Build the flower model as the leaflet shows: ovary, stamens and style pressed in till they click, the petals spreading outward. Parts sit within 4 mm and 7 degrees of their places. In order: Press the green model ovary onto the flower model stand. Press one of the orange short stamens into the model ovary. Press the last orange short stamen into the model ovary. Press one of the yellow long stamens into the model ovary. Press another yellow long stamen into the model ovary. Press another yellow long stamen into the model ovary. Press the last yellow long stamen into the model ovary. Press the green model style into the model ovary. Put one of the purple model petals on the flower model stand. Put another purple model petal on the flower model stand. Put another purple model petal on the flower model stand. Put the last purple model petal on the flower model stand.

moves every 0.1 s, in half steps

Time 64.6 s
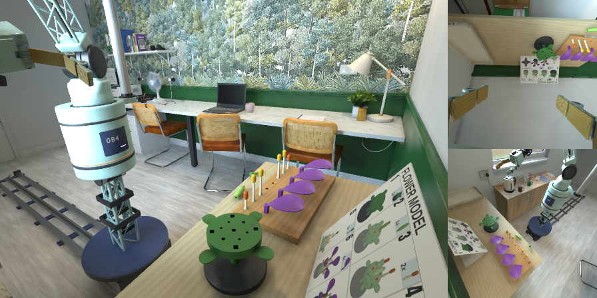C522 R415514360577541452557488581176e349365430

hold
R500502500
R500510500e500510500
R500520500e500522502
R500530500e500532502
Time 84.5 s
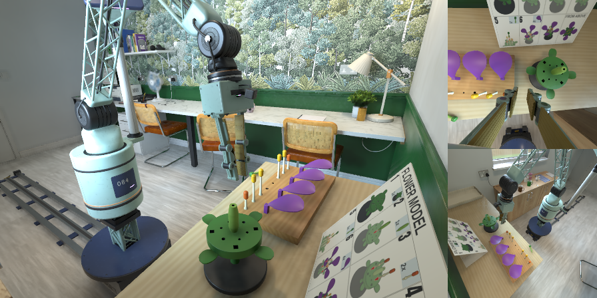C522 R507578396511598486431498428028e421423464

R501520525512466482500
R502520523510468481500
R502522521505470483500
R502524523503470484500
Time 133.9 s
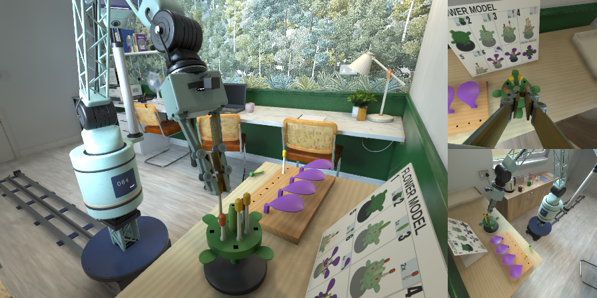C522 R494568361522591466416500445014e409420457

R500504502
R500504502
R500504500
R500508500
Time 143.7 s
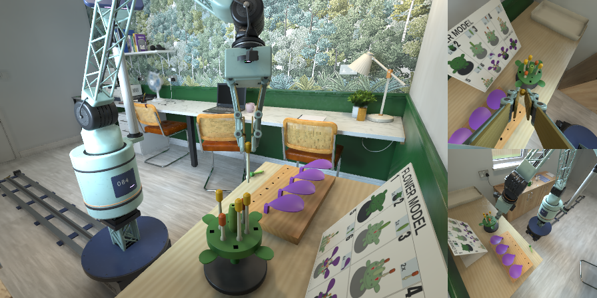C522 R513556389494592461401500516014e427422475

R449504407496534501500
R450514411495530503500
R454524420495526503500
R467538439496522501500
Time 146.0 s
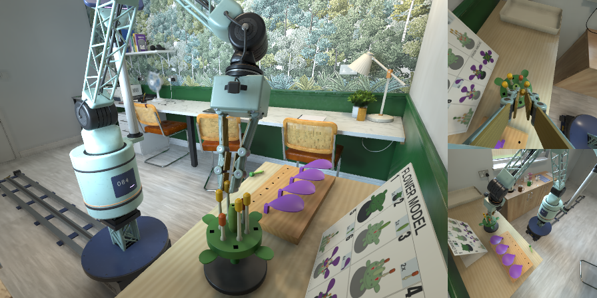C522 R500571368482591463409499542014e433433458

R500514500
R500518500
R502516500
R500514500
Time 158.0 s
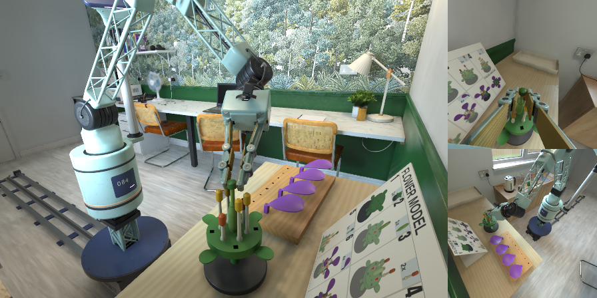C522 R503566363477557421404500528021e445437469

R500518500
hold
hold
R500508498
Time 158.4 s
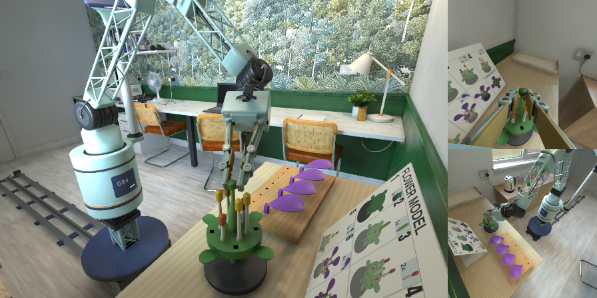C522 R503566363477557421404500528021e446438469

R500502498
R498500498
R498500500
hold
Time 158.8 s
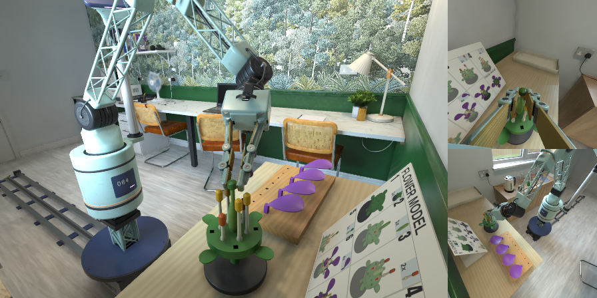C522 R503566363478558422404500528021e445437469

hold
R500500500500500500510
R500500500500500500506
hold
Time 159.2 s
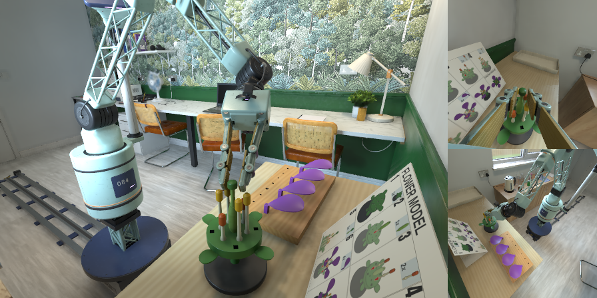C522 R503566363477558422404500528031e445437469

hold
R503486507
R506460520
R514456531507494505500
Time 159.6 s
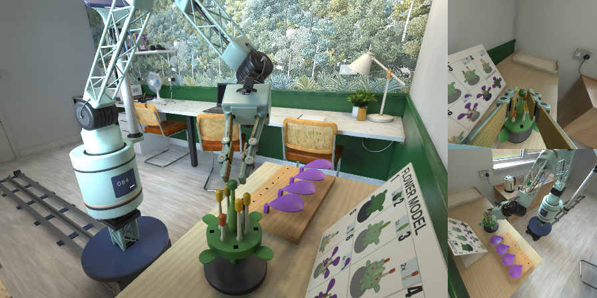C522 R504561366478558422404500527027e444435470

R526480533522486514500
R533508529533478520500
R534520527537474519500
R530522524537472517500
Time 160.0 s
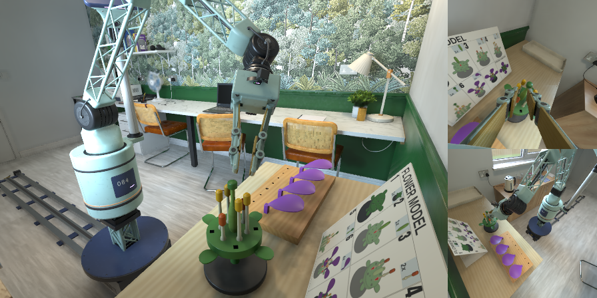C522 R511562372481572433402481508027e441433472

R529524520538470515500
R527524519536468513500
R527524519535466509500
R527524519535464507500
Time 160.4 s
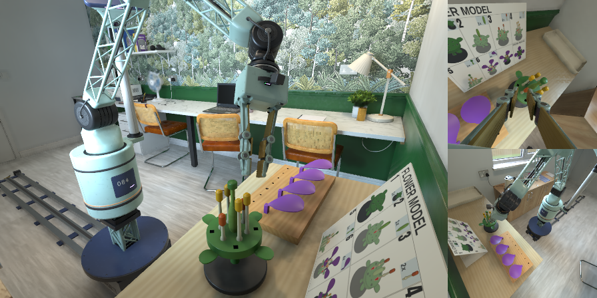C522 R517567377486585449406472479027e440433469

R526524515534462504500
R523524517530460502500
R523524517529458497500
R523524517527458495500
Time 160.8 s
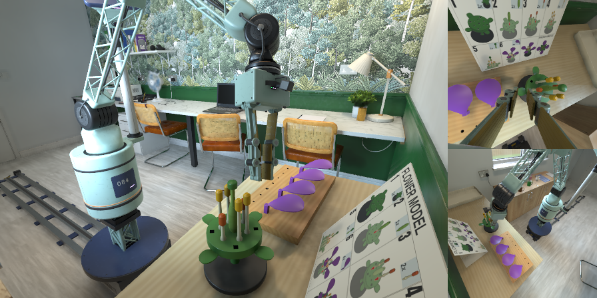C522 R522572381497594465418478447027e438434464

R524524515525458495500
R524526515523458494500
R522526514522458492500
R522526514521458488500
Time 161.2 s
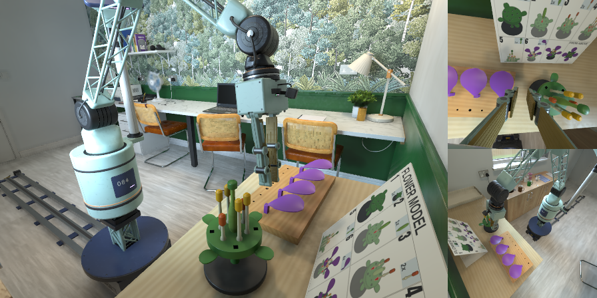C522 R527577384508598480438490422027e436435459

R522526514517458487500
R522528514513458486500
R522528514511460484500
R522528512509460483500
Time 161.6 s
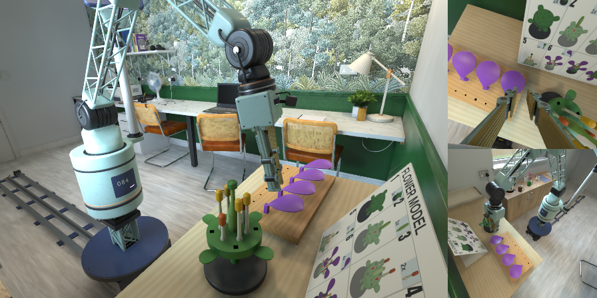C522 R532582387521598493464501407027e435436454

R522530514507460483500
R522534514505462483500
R520534512502462480500
R522536512499464482500
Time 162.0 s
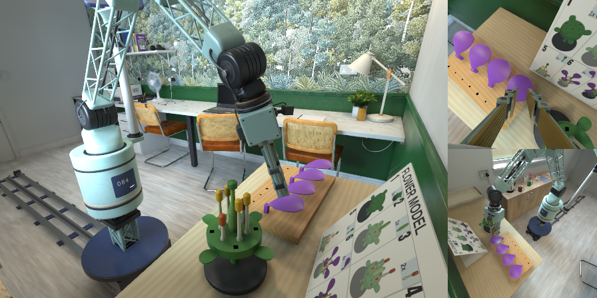C522 R537589391533595502493505400027e435439449

R517536509499470484500
R513534507498476487500
R508528501498482489500
R506518501499490494500
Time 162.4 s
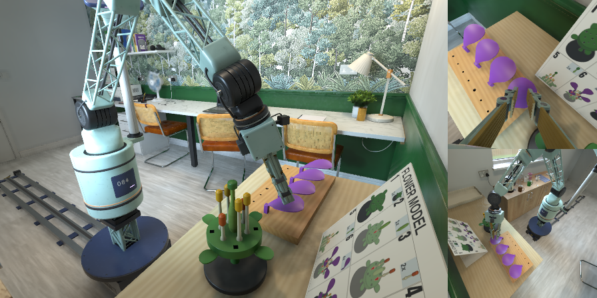C522 R540596392539592507510503401027e437443445

R500508500501496496500
hold
hold
hold
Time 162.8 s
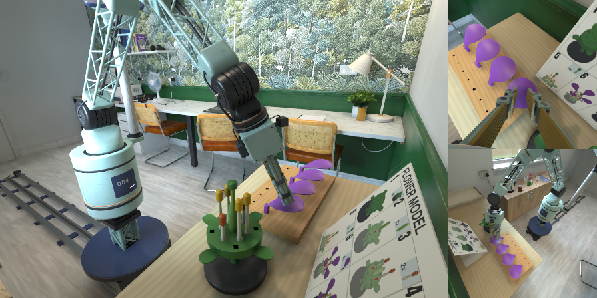C522 R540596392540591507511503401027e436443444

hold
R500500502500500500540
R500500502500500500540
R500500500500500500540
R500500498500500500540
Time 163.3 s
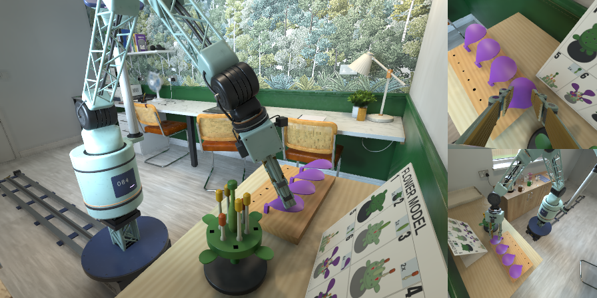C522 R540596392540591507511503401060e436443444

R500500500500500500540
R500500500500500500539
hold
hold
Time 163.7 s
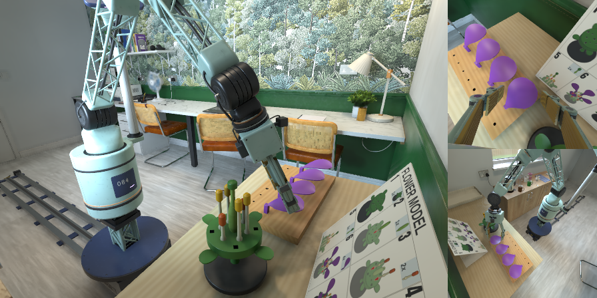C522 R540596392540591507511503401105e436443444

R502502500
R504516501
R506530503
R508534501
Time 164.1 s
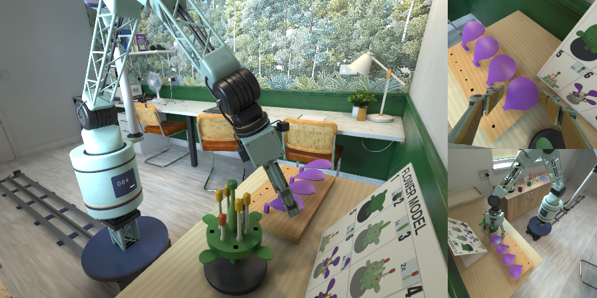C522 R541601392540591507511503401106e438445443

R508528501
R506522501
R504516503
hold
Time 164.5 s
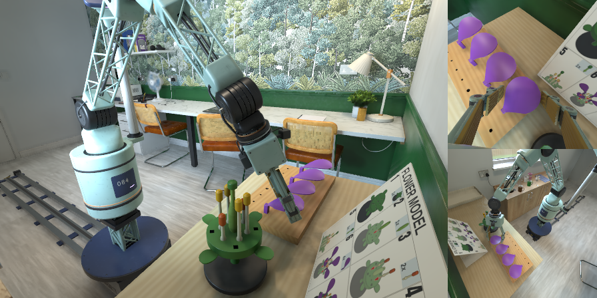C522 R542605393540591507511503401106e441448442

hold
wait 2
R500500500500500500460
R500500500500500500460
R500500500500500500460
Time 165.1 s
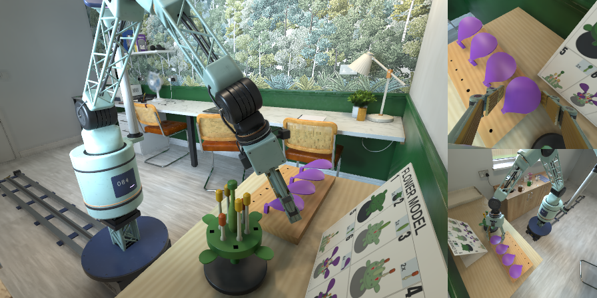C522 R542605393540591507511503401103e441448442

R500500500500500500460
R500502500500500500460
R500502500500500500490
R500500500500500500490
R498498502498500498490
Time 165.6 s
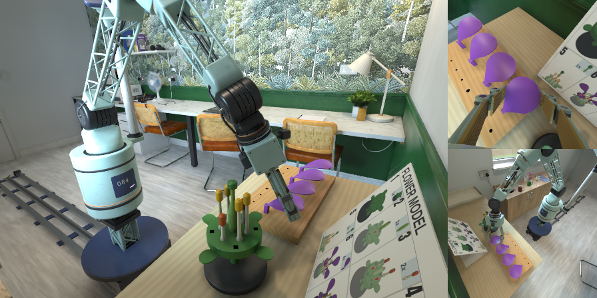C522 R542605393540591507511503401091e441448442

R495490503495500495500
R498474502
R498456498
R492436486502504502500
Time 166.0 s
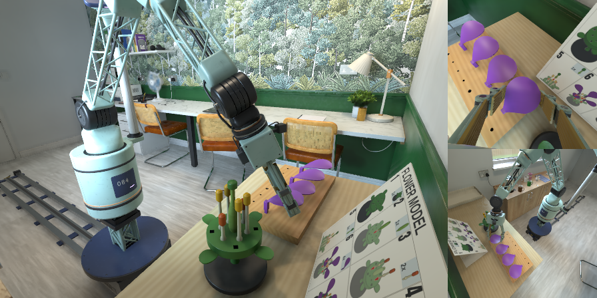C522 R541600393543590505510500401091e438444444

R482418474500510500500
R475406461500516500500
R469408449500520500500
R464410442502522502500
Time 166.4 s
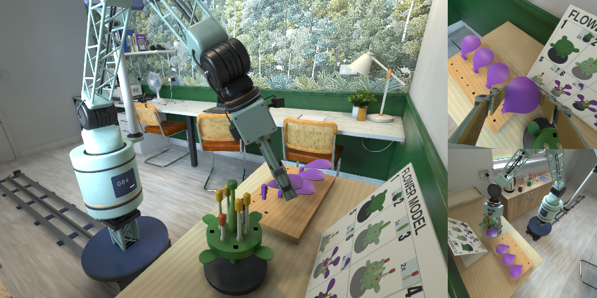C522 R536581385543590500499501400091e428435448

R463410440500524500500
R463416438500524502500
R462418434498526502500
R460420431498526502500
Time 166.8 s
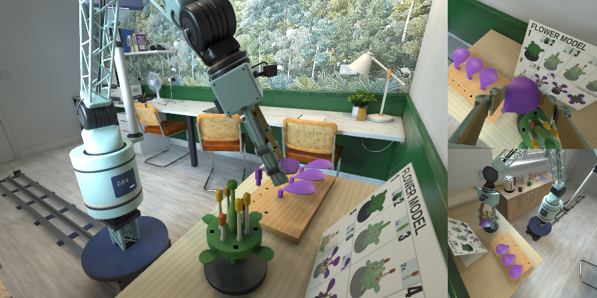C522 R528562371542590493481501402091e418428449

R457422429498526502500
R455428428498528502500
R453434424498528500500
R450440419498526500500
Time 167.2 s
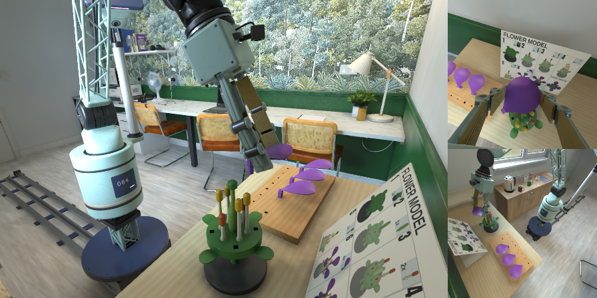C522 R519547358540590485464501407091e411424449

R447456413498526502500
R445484412498526502500
R447516415498526502500
R458560431498526500500
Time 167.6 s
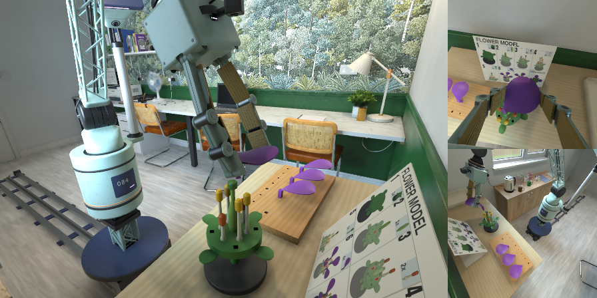C522 R506541337536591478445501416091e407426443

R472590454496524499500
R484606475494522501500
R492606490495520503500
R498594500498514502500
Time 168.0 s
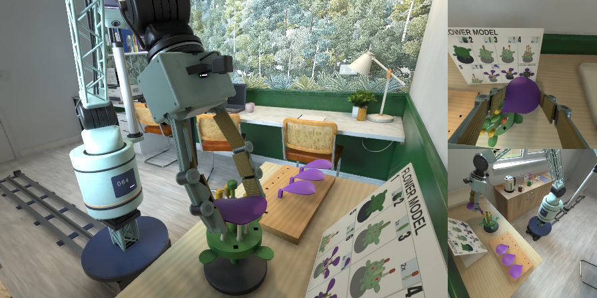C522 R502562330532590471432501426091e411431437

R502580502498508502500
R499558504
R499538504
R500520502
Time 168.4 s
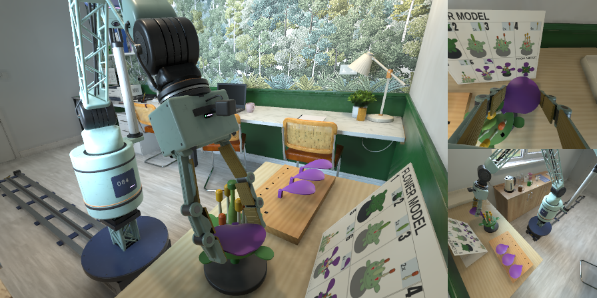C522 R502575330531590469430499429091e414435434

hold
hold
hold
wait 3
R500502500
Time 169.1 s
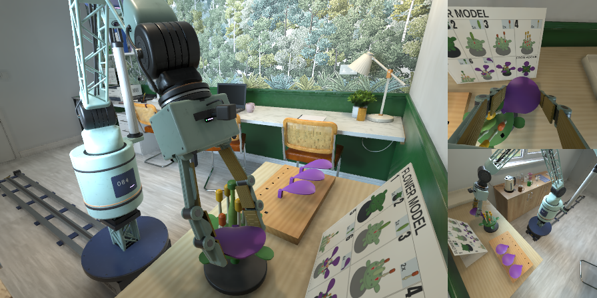C522 R502576330530590469430500429091e415436434

R500506498
R500514498
R500516500
R500510500
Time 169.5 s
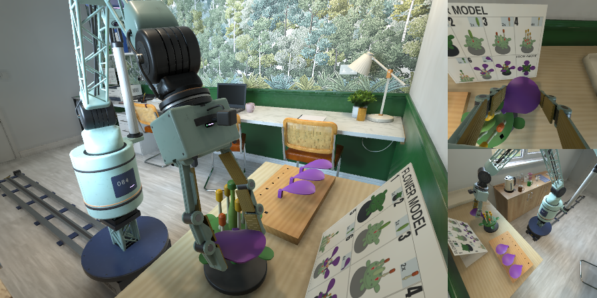C522 R502578330530590470430500429091e415437433

hold
R500500500
hold
R500502500
R500508500
R500516500
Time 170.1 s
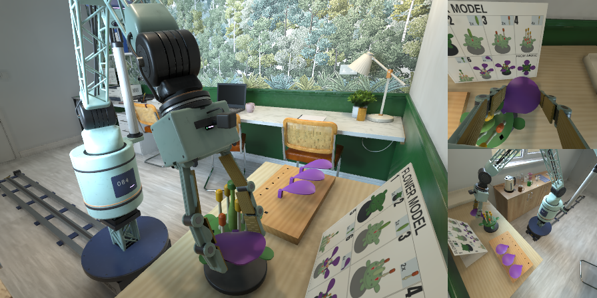C522 R502579330530590469430500429091e416437433

R500516500
R500510500
R500504500
hold
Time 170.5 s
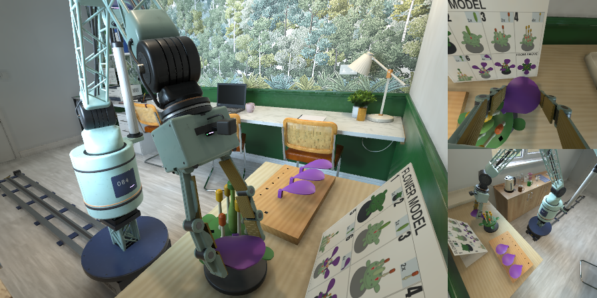C522 R502581330531590470430500429091e416438432

hold
R500502500500500500514
hold
hold
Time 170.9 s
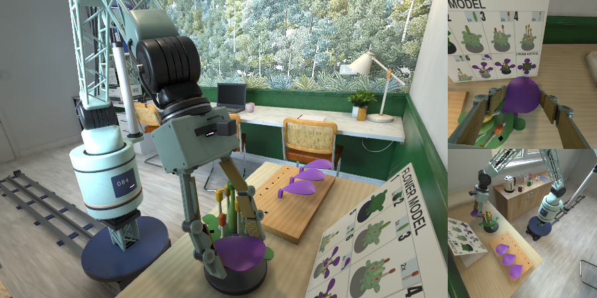C522 R502582330531590470430500429102e416438432

hold
hold
hold
R497484504
R494458509500498500500
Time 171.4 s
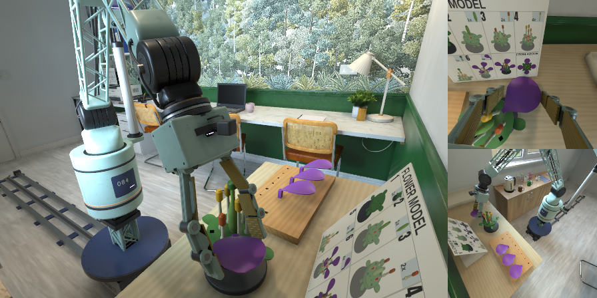C522 R502581330531590470430500429106e416438432

R497432524500492500500
R506420542500488500500
R521426563502482500500
R536442578502480502500
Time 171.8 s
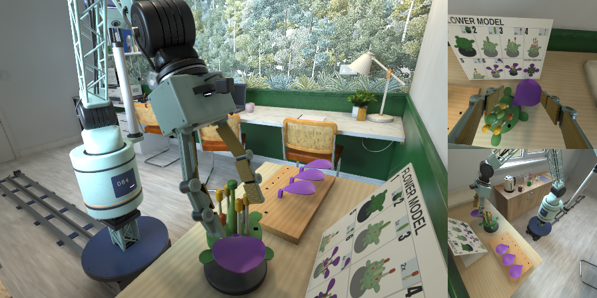C522 R503565339534590472436500423106e411429441

R547464586504478503500
R554478592504476501500
R556490590504476501500
R560500593504474501500
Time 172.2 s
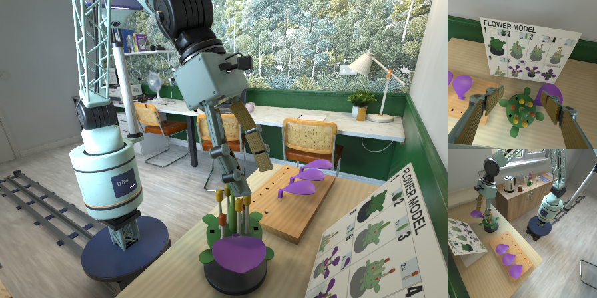C522 R512559355536590477448499415106e412424451

R560510591504474501500
R560516591504472499500
R560522589504472499500
R561528585504474499500
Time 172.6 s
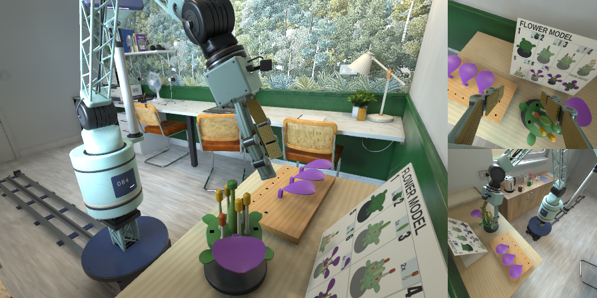C522 R527562378539591486468499405106e418425456

R561534585506474499500
R560540583506472499500
R560546579504474499500
R559552574504476499500
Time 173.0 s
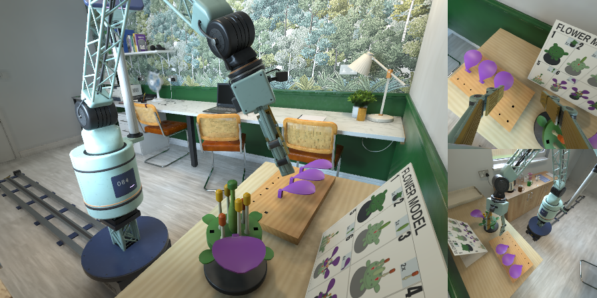C522 R540570396540592495486501401106e427429459

R556562570504476499500
R554568561503476496500
R547574552503480496500
R538574538502484498500
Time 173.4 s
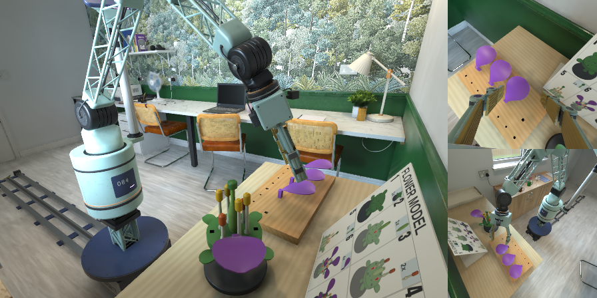C522 R551584409540592503503502400106e439437459

R526564523502486498500
R514552511502490498500
R507532503
R504514501500498498500
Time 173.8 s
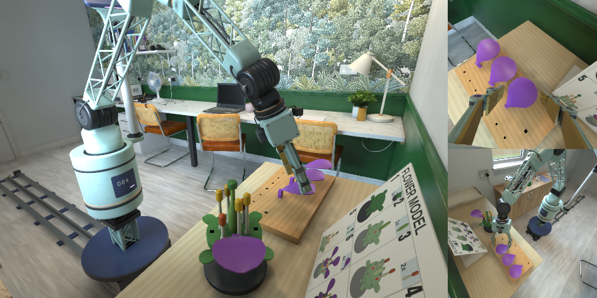C522 R555596413539592507510503401106e445443456

hold
hold
hold
hold
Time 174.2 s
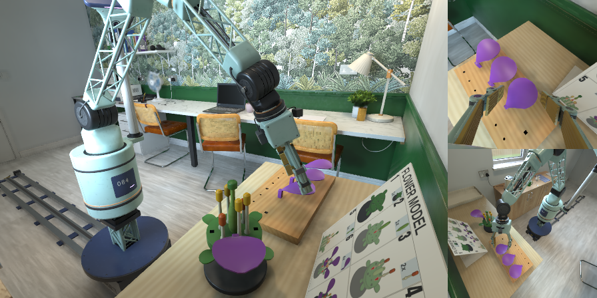C522 R556596413540592507511503401106e445443456

R504516501
R506532501
R508538501
R506530501
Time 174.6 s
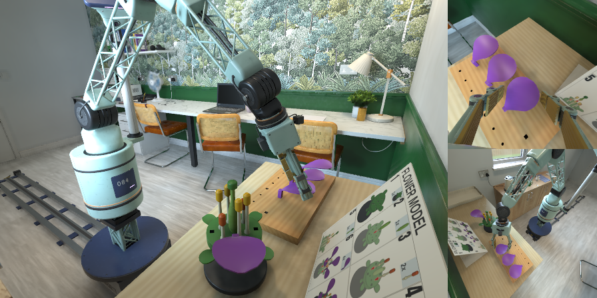C522 R557602413540592507511503401106e448446455

R506522501
R504516499
R502508500
hold
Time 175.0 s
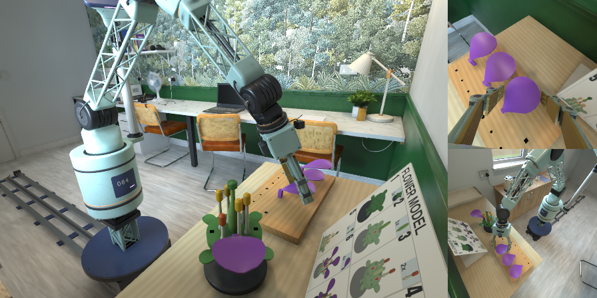C522 R558605413540592507511503401106e450449454

hold
hold
R500500500500500500460
R500500500500500500460
R500500500500500500460
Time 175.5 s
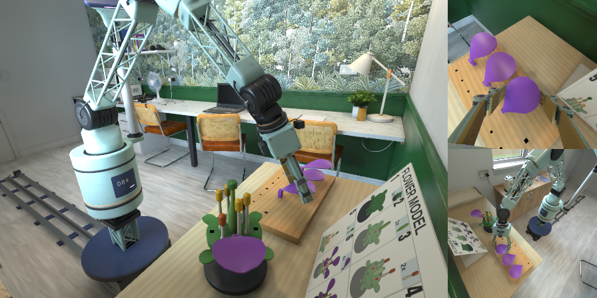C522 R558605413540591507510503401093e450448454

R500500500500500500460
R500502500502500500490
R500502500502500500490
R500500500500500498490
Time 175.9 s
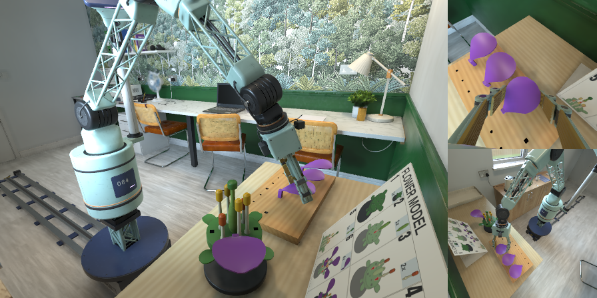C522 R558605413540592508511504401092e450449454

R498496502497500495500
R497490504495500495500
R498476502
R498460498
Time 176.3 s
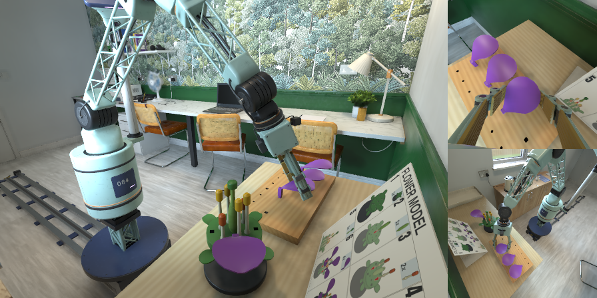C522 R557601413543590505511501401092e448446455

R493444482502494500500
R484434466500486500500
R472430444502478500500
R464434430502474500500
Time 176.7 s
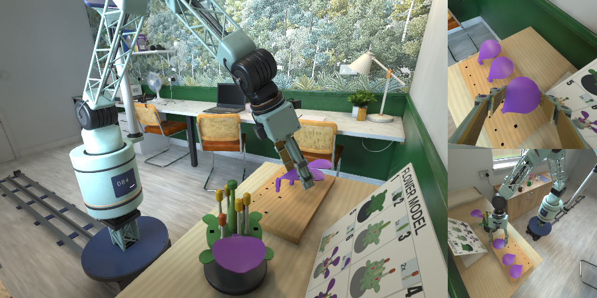C522 R553587405541591510522500402092e441441453

R461446417502470500500
R459450415502468498500
R458456413502468498500
R458458411500468498500
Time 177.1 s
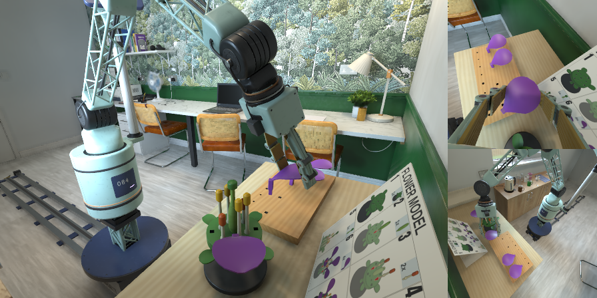C522 R544576386538590520545501411092e435444441

R458464409500468500500
R456470408500468500500
R456480408500472500500
R457488414502476498500
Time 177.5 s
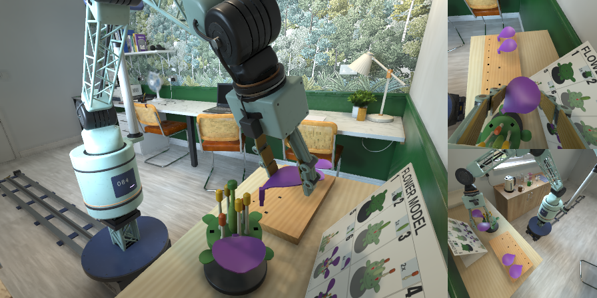C522 R535569367533590528564500423092e432452428

R466508430502480498500
R477528451500484500500
R490536476498490500500
R496532491
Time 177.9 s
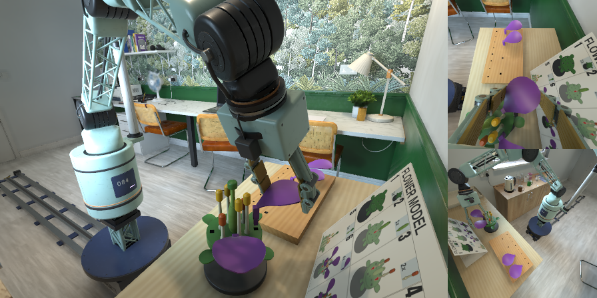C522 R530574358530590532571501430092e432462418

R500518498
R500506500
hold
hold
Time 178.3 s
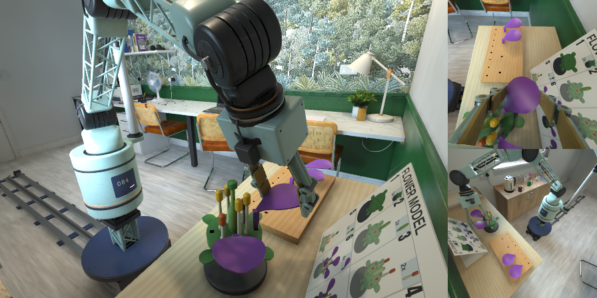C522 R530576358530590531571500430092e432462417

hold
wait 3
R502502502
R502504502
hold
